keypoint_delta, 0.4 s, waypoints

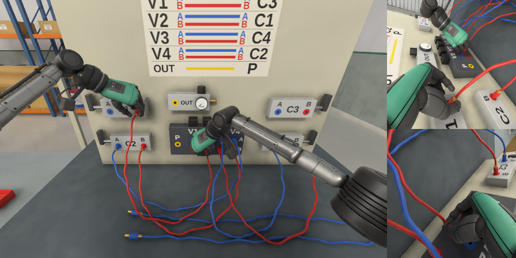R 52 380 528, 27 78 57, -94 34 -1, 0, tips 19 39 125, 17 56 126, 6 44 70, -10 41 62, -21 40 56. L -202 213 522, 0 82 57, -100 -1 0, 11, tips 15 -29 125, 15 -65 125, 6 -44 74, -10 -41 66, -21 -39 60. Base. Head 0 22. Camera 502, 0 46 89, 100 0 0

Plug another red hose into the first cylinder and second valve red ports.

R498502494502500500502500501t496510497i500490497m500500500r500500500l500500499 L500502505497501498506501497t500500500i500500500m500500500l500500500 E504501
